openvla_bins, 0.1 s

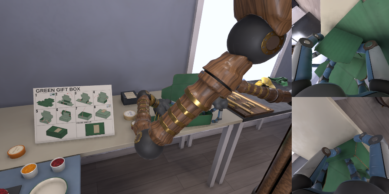R 435 104 1120, -16 64 75, -96 8 -27, 21, tips 0 -9 179, 70 0 179, -2 31 185, -79 0 178. L 201 124 1098, 76 44 47, -59 78 21, 54, tips 0 44 177, 84 2 184, 0 -30 179, -100 -1 181. Base. Camera 632, 4 -90 -44

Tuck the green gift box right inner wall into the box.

128 129 128 128 128 128 8 128 128 128 128 128 128 128 128 128 128 128 128 128 128 128 128 128 128 91 128 128 128 128 128 128 128 128 128 128 128 128 128 128 128
